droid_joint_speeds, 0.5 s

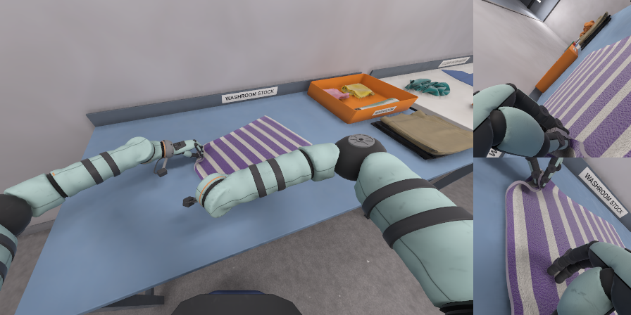R joints 94 24 -88 108 81 -113 151, 458 44 817, 2 0 -100, 99 -10 2, 58, tips 12 4 105, 18 75 105, 4 75 105. L joints 62 60 -59 86 138 -26 -56, 616 142 837, 27 -43 -86, -45 74 -51, 0, tips 14 -35 105, 19 -42 105, 3 -40 106. Torso joints 177. Base. Head 0 36. Camera 192 2 1291, 67 0 -74, 0 -100 0

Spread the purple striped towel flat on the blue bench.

[-0.02, -0.01, -0.01, -0.02, -0.03, 0.02, -0.01, 0.28, 0.000, 0.000, 0.000, -0.002, -0.002, 0.000, 0.000, 0.000, 0.000, 0.00, 0.00, -0.01, 0.02, -0.02, 0.03, 0.01, 1.00, 0.000, 0.000, 0.000, 0.000, 0.000, 0.000, 0.000, 0.000, 0.000, 0.000, 0.000, 0.000, 0.000, 0.00, 0.00]
